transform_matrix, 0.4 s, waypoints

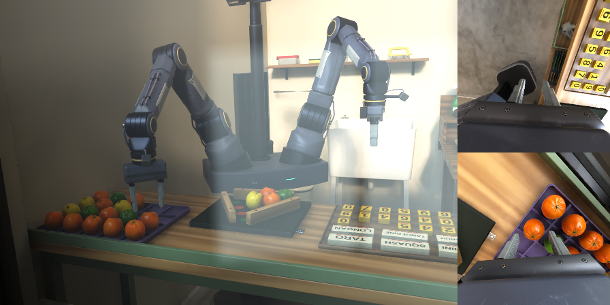R 478 -456 80, 0 0 -100, 19 -98 0, 62. L 374 281 183, 0 0 -100, 88 -47 0, 36. Base. Camera 1615 -421 443, -97 17 -20, 18 98 -5
right matrix: 0.982 0.186 -0.002 0.478 0.186 -0.982 0.002 -0.456 -0.001 -0.003 -1.000 0.080; gripper: 0.062
left matrix: 0.472 0.882 -0.004 0.374 0.882 -0.472 0.001 0.281 -0.001 -0.004 -1.000 0.183; gripper: 0.036
base: 0.000 0.000 0.000

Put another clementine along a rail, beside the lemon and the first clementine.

right matrix: 0.983 0.186 -0.002 0.477 0.186 -0.983 0.003 -0.456 -0.002 -0.004 -1.000 0.049; gripper: 0.058
left matrix: 0.472 0.882 -0.004 0.375 0.882 -0.472 0.000 0.281 -0.002 -0.004 -1.000 0.183
